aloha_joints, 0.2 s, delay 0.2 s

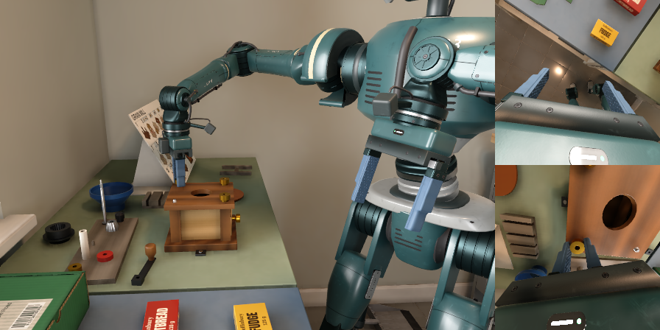R joints 40 96 -57 110 -92 73 -144, 330 -478 130, 0 0 -100, 33 94 0, 25. L joints 89 40 -84 136 -105 90 75, 351 92 232, 30 -11 -95, -34 -94 0, 102. Torso joints 436. Base. Camera 845 333 444, -66 -70 -28, -73 68 0
[1.547, 0.703, -1.470, 2.373, -1.832, 1.564, 1.309, 0.92, 0.703, 1.669, -1.000, 1.926, -1.605, 1.266, -2.517, 0.23, 0.436, 0.000, 0.000, 0.000]

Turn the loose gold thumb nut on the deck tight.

[1.546, 0.704, -1.470, 2.373, -1.832, 1.563, 1.309, 0.92, 0.681, 1.669, -0.979, 1.925, -1.605, 1.268, -1.570, 0.14, 0.436, 0.000, 0.000, 0.000]
